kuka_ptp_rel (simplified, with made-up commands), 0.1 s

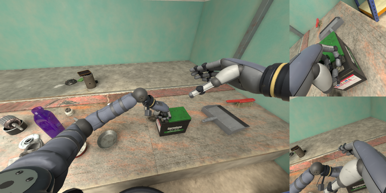R joints 76 36 -32 133 -113 85 -79, 423 -24 799, 9 82 -57, 99 -2 13, 96, tips 15 -12 123, 21 106 124, 4 106 125, -13 107 122, -28 104 102. L joints 50 33 -47 103 68 -70 -11, 537 54 472, 5 -11 -99, -46 88 -12, 0, tips 11 -39 106, 26 -54 106, 7 -44 74, -10 -40 67, -21 -40 60. Torso joints 214. Camera 132 28 939, 75 26 -61, 32 -95 0

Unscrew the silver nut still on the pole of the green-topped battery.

; hold
